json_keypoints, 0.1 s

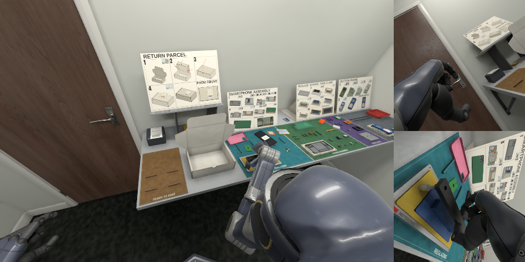R 340 -625 59, -18 -60 -78, 97 -26 -1, 8, tips 17 31 106, 18 64 108, 6 45 63, -10 43 56, -22 42 51. L 430 279 174, 64 -50 -57, -45 35 -82, 42, tips 15 -8 118, 15 -86 119, 7 -44 74, -10 -40 66, -21 -39 60. Base. Head -30 40. Camera 106 -43 663, 66 -38 -64, -50 -87 0
{"right": {"points": [360.8, -552.3, 152.3, 326.2, -621.2, 59.2, 353.4, -628.5, 58.8], "thumb": [17.2, 31.0, 106.5], "index": [18.4, 63.6, 107.6], "middle": [6.1, 44.8, 62.6], "ring": [-10.0, 43.2, 55.9], "little": [-21.8, 41.6, 51.1]}, "left": {"points": [353.1, 339.7, 242.4, 416.4, 290.1, 148.1, 444.6, 268.2, 199.0], "thumb": [15.3, -7.6, 117.9], "index": [14.8, -86.0, 118.8], "middle": [6.6, -43.6, 73.9], "ring": [-10.0, -40.3, 66.0], "little": [-21.4, -38.9, 59.7]}, "base": [0.0, 0.0, 0.000], "head": [-0.524, 0.699]}

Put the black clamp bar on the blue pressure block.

{"right": {"points": [361.2, -550.4, 150.9, 330.8, -621.4, 58.5, 350.1, -626.6, 58.4], "thumb": [17.8, 40.2, 102.3], "index": [19.3, 55.0, 103.4], "middle": [6.1, 44.8, 63.0], "ring": [-10.4, 42.8, 55.7], "little": [-21.2, 40.8, 51.3]}, "left": {"points": [353.1, 339.9, 242.3, 416.3, 290.2, 148.0, 444.6, 268.3, 199.0], "thumb": [15.2, -7.6, 117.9], "index": [14.8, -86.2, 118.8], "middle": [6.6, -43.2, 73.5], "ring": [-10.0, -40.4, 66.0], "little": [-21.2, -39.4, 59.3]}, "head": [-0.521, 0.699]}
